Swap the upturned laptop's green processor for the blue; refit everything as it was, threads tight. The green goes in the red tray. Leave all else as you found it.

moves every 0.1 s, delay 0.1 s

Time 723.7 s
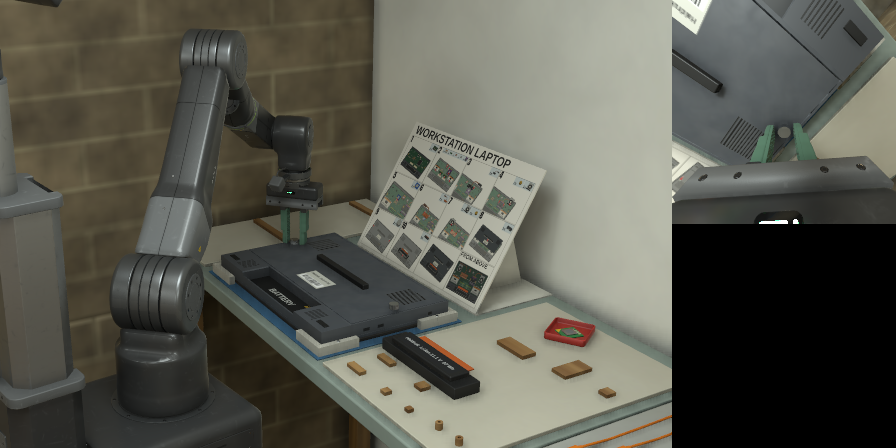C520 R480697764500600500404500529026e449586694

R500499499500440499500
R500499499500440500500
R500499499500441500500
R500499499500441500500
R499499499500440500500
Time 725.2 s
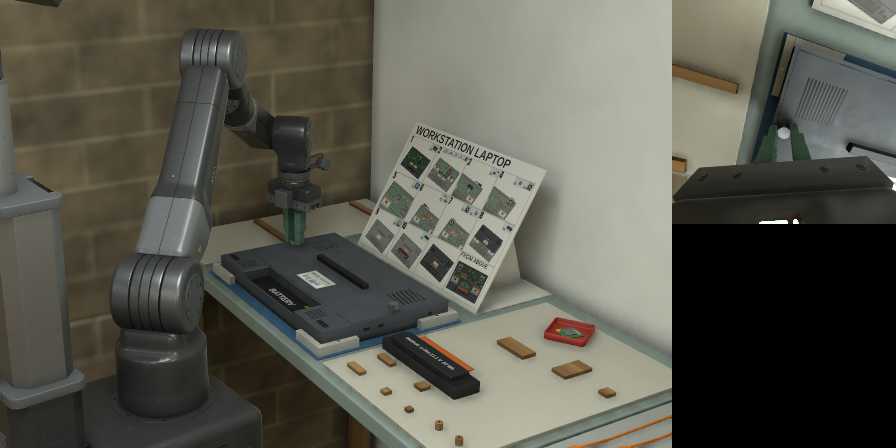C520 R480698764500600500579500439016e449586694

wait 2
R500499499500525500500
R500499499500550500500
R500499499500559500500
R500499499500560500500
R500499499500560500500
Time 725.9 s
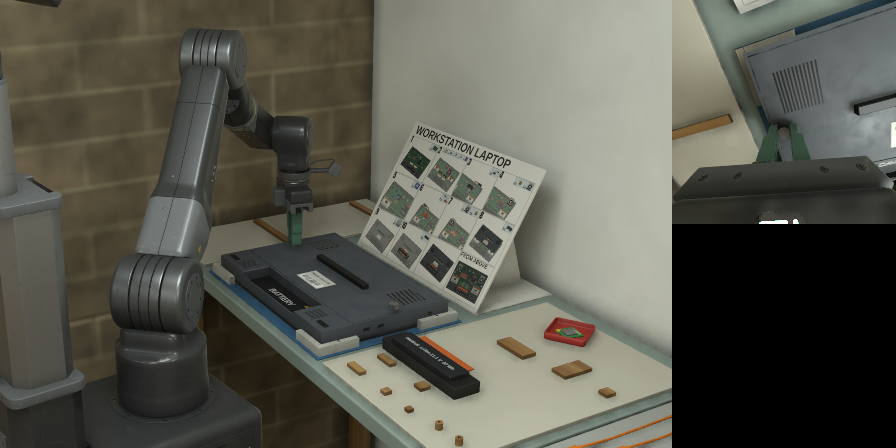C520 R480698764500600500521500402016e449586694

R500499499500560500500
R500499499500560501500
R500499499500560501500
R500499499500560500500
R500499499500560500500
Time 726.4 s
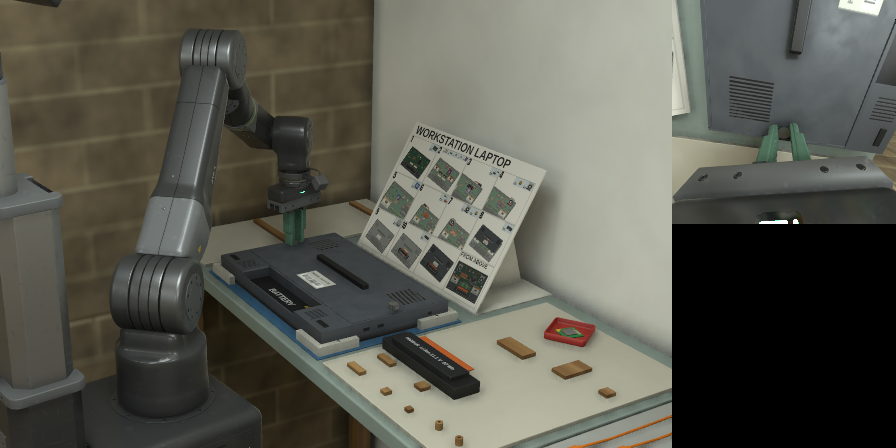C520 R480698764500600500429500430016e449586694

R500499499500560500500
R500499499500560500500
R500499499500560500500
R500499499500560500500
R500499499500560500500
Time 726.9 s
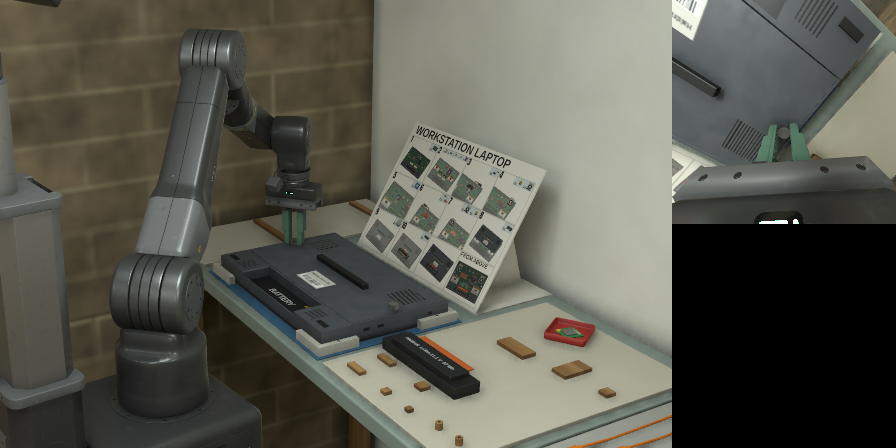C520 R480698764500600500410500544016e448586694

R500499499500560500500
R500499499501560500500
R500499499501560500500
R500499499500560500500
R500499499500560500500
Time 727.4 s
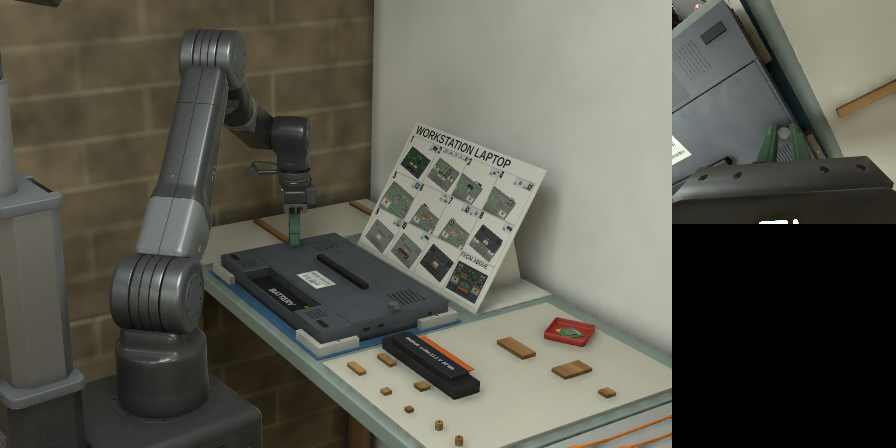C520 R480698764500600500501500600016e448587694

R500499499501560500500
R500499499501560500500
R500499499500560500500
R500499499500556500510
R500499498500535500500
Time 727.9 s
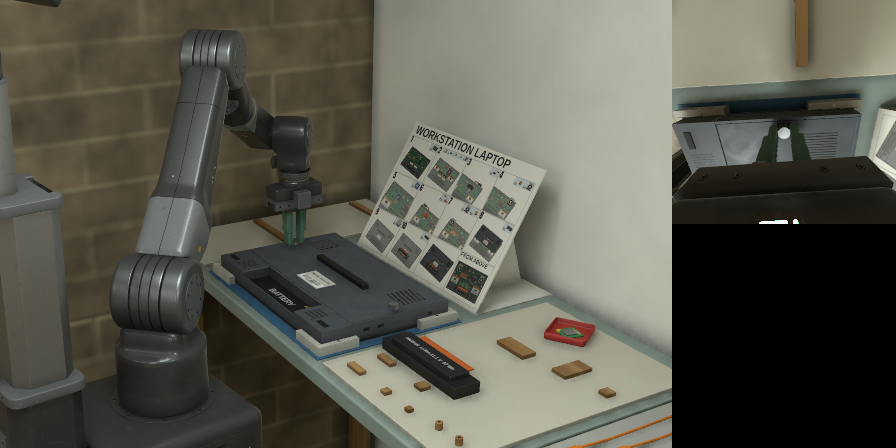C520 R480698764500600500590500544016e449587694

hold
R500499499500502500500
R500499499500496500500
R500499499500475500500
R500499498501452500500
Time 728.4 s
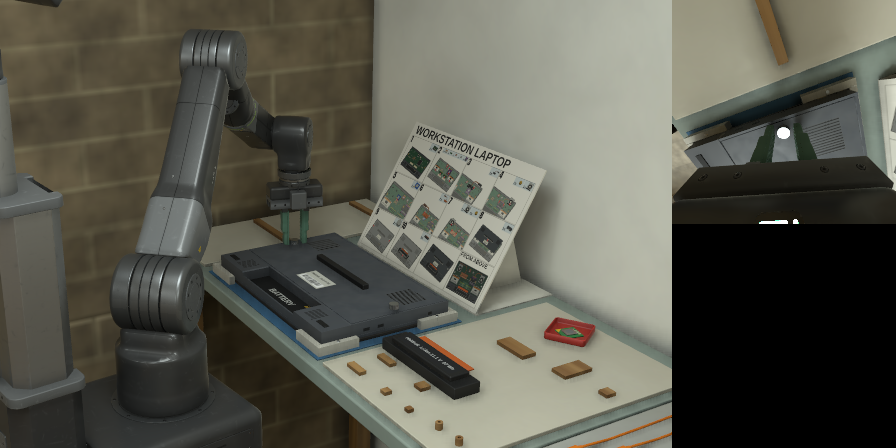C520 R480698764500600500595500531026e449587694

R500499498501442500500
R500499498500441500500
R500499499500440500500
R499499499500440500500
R500499499500440500500
